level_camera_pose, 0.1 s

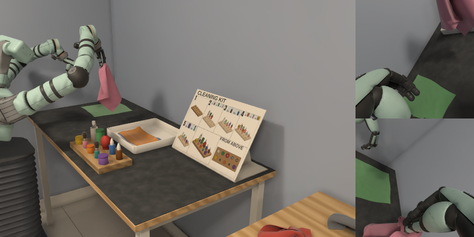R -392 311 1812, 14 99 10, 17 -12 98, 0, tips 11 36 105, 19 39 104, 3 45 108. L -596 418 2007, 0 100 0, -97 0 -26, 40, tips 13 -13 104, 17 -65 105, 4 -66 105. Base. Camera 1461, 0 32 95, 100 0 0
R402578703514599510517488598000t500500500i500500500m500500500 L351604752500600500403500474040t500500500i500500500m500500500 B500500500

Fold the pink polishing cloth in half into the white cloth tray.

Rt503514496i498495498m501489495 L351604752499600500404499474040m500501500
